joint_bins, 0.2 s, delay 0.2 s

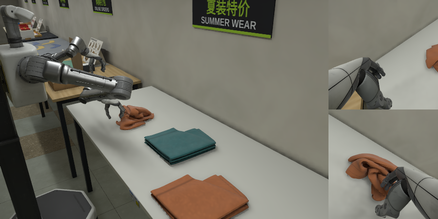R joints 63 41 -101 131 25 -102 136, 492 -106 860, 2 -1 -100, 91 -41 3, 51, tips 13 17 134, 25 83 135, 7 83 135, -12 84 131. L joints 39 59 -33 139 45 -98 67, 558 249 1065, 0 0 -100, -100 0 0, 65, tips 12 -10 134, 25 -91 135, 6 -92 135, -11 -92 131. Torso joints 766. Base. Camera -158 -1598 1587, 52 75 -40, 81 -58 -4

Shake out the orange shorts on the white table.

126 126 125 120 124 132 128 89 128 132 127 128 125 128 128 127 128 128 128 128 128 128 128 128 128 128 128 158 128 128 128 128 128 128 128 128 128 128 128 128 128 128 128 128
